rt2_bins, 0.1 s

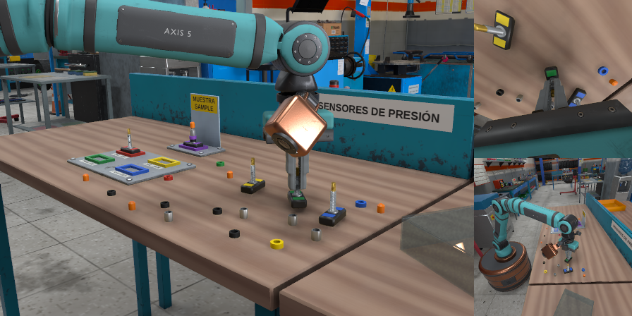R 938 -171 47, 0 0 -100, 95 -31 0, 7. Camera 543 -873 296, 36 90 -25, 92 -38 -2

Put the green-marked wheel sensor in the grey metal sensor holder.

0 125 132 141 128 128 132 255
